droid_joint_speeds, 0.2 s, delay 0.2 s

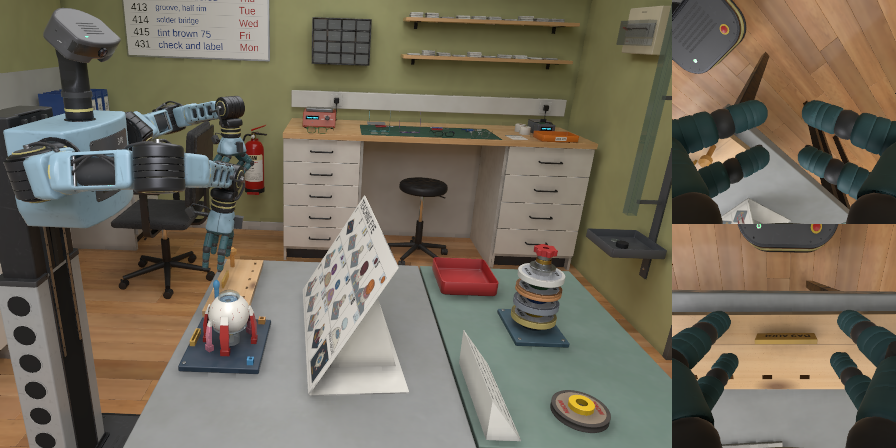R joints 100 17 -108 104 105 -75 -10, 365 -6 87, -15 -1 -99, -3 100 -1, 76, tips 19 -46 131, 19 46 131, -19 46 131, -19 -46 131. L joints 138 93 -123 132 -82 103 91, 335 344 202, 0 0 -100, 64 77 0, 20, tips 19 18 109, 19 -18 109, -19 -18 109, -19 18 109. Torso joints 728. Base. Camera 685 -1222 638, -1 94 -34, 100 3 3

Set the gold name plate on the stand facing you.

[0.00, 0.00, 0.00, 0.01, -0.01, 0.01, 0.01, 0.31, 0.000, 0.000, 0.000, 0.000, 0.000, 0.000, 0.000, 0.000, 0.000, 0.000, 0.000, 0.000, 0.00, 0.00, 0.00, 0.00, 0.00, 0.00, 0.00, 0.82, 0.000, 0.000, 0.000, 0.000, 0.000, 0.000, 0.000, 0.000, 0.000, 0.000, 0.000, 0.000, 0.000, 0.000, 0.000, 0.00]
